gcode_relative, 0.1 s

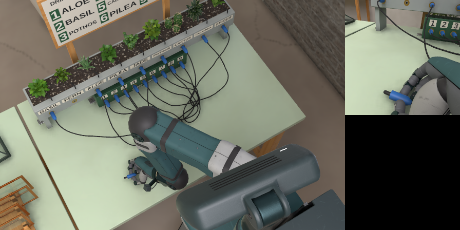R 404 242 -4, 9 59 -81, 99 -13 2, 2, tips 18 33 105, 19 57 107, 6 44 72. Base. Camera -135 363 1684, 36 -20 -91, -50 -87 -1

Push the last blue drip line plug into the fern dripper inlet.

G91 G1 X0.5 Y-0.4 Z5.7 A0.2 B0.2 C-0.1 S0.2
M100 (thumb) -0.1 1.2 0.3
M100 (index) 0.3 -0.9 0.0
M100 (middle) 0.0 0.1 -1.3
